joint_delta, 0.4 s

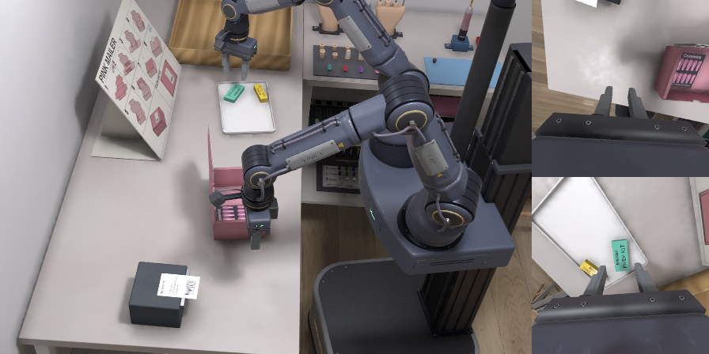R joints -1 38 -47 82 12 58 -98, 469 -465 87, 0 0 -100, 84 -54 0, 48. L joints -25 34 -28 89 -5 60 2, 506 205 136, 0 0 -100, -2 -100 0, 26. Torso joints 473. Base. Camera 705 1253 1393, -14 -69 -71, -99 15 5

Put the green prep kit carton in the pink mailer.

R513506505496504494492500 B500500500
